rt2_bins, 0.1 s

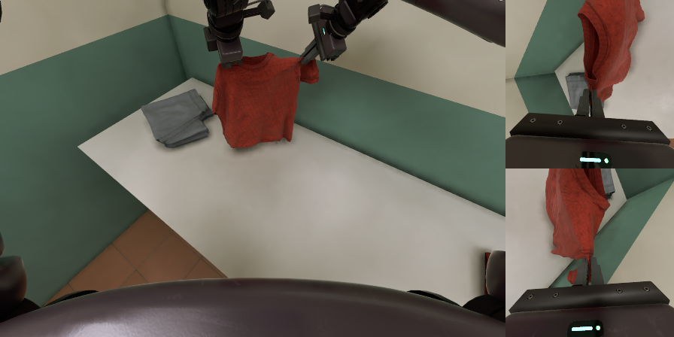R 737 -160 358, 47 36 -81, 79 25 56, 4. L 662 69 383, 55 12 -82, -79 -25 -56, 3. Base. Head 0 54. Camera 130 -1 637, 58 0 -82, 0 -100 0

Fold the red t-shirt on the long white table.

0 121 126 121 128 128 128 241 120 126 121 128 128 128 253 128 128 128 128 128
